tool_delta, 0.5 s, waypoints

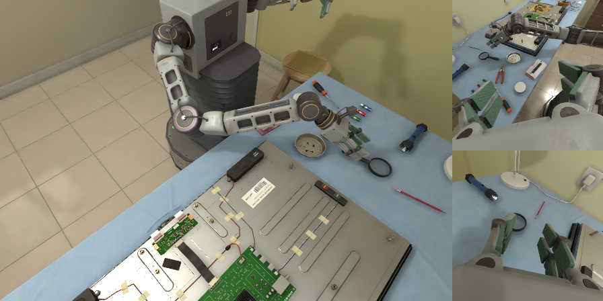R 443 701 545, 80 52 -29, -33 -2 -94, 54. L 308 487 1021, -19 61 -77, -98 -20 9, 110. Camera 818, 0 80 60, 100 0 0

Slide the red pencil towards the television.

R573539604491520504496 L500500500500500500500
